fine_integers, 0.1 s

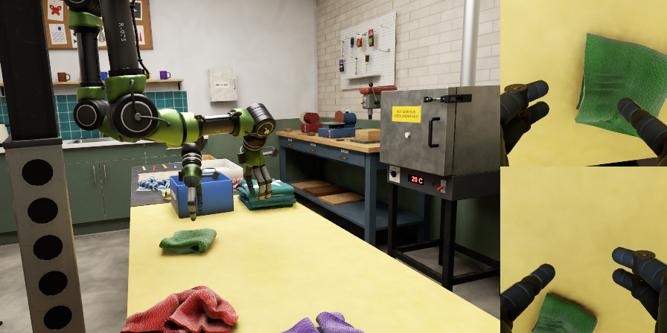R 455 -157 952, 10 -2 -99, -5 -100 2, 56, tips 0 -37 145, 12 36 147, -12 36 146. L 295 -33 893, 0 0 -100, -48 -88 0, 67, tips 0 42 146, 12 -42 147, -12 -42 147. Base. Camera -110 -1116 1227, 49 86 -17, 87 -50 -4
45501,-15712,95153,31166,-689,1558,5551,0,-3695,14543,1151,3565,14677,-1152,3567,14646,29452,-3290,89267,30429,-7771,54,6693,0,4234,14590,1152,-4185,14651,-1151,-4153,14668,0,0,0

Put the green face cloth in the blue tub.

45519,-15714,95145,31158,-680,1570,5610,0,-3723,14546,1152,3602,14681,-1151,3604,14650,29401,-3350,89095,30374,-7756,4,6685,0,4148,14541,1151,-4103,14652,-1152,-4072,14669,-2,11,1
